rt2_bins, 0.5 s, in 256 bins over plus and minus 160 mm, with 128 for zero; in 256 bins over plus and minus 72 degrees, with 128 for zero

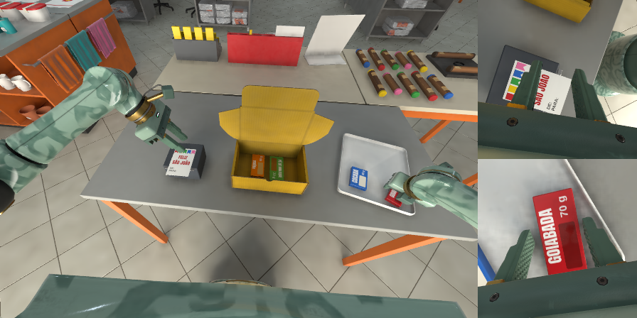R 446 -520 23, 37 -32 -87, -63 -78 2, 58. L 478 192 192, 4 -50 -87, -100 -9 0, 36. Base. Camera 126 4 605, 59 3 -81, 6 -100 0

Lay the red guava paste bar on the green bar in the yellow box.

0 128 130 140 128 128 129 159 128 128 128 128 128 128 172 128 128 128
